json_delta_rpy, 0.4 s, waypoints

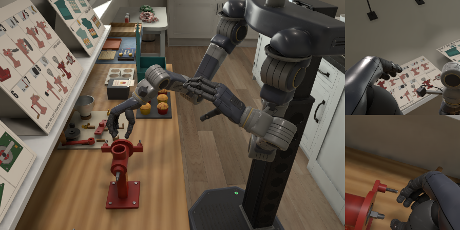R 568 95 185, 13 33 -93, 95 -30 2, 29, tips 15 25 124, 21 69 126, 4 69 125, -12 69 122, -28 72 109. L 342 235 381, 71 -58 -39, -34 20 -92, 96, tips 15 12 123, 21 -106 124, 4 -106 125, -13 -107 122, -28 -104 102. Base. Camera 550 914 781, -17 -83 -54, -98 18 2

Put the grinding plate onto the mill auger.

{"right": {"position": {"x": 70.9, "y": -122.3, "z": -53.1}, "rotation": {"roll": -11.8, "pitch": -4.6, "yaw": 2.3}, "grip": 0.87, "thumb": {"thumb_x": 0.0, "thumb_y": -27.5, "thumb_z": 0.1}, "index": {"index_x": 0.0, "index_y": 27.6, "index_z": 0.1}, "middle": {"middle_x": 0.0, "middle_y": 26.7, "middle_z": 0.1}, "ring": {"ring_x": 0.0, "ring_y": 27.2, "ring_z": 0.1}, "little": {"little_x": 0.1, "little_y": 25.7, "little_z": -2.7}}, "left": {"position": {"x": 0.5, "y": -0.9, "z": 0.0}, "rotation": {"roll": 0.1, "pitch": 0.1, "yaw": 0.0}}, "base": {"forward": -0.1, "left": 0.0, "turn_left": 0.0}}
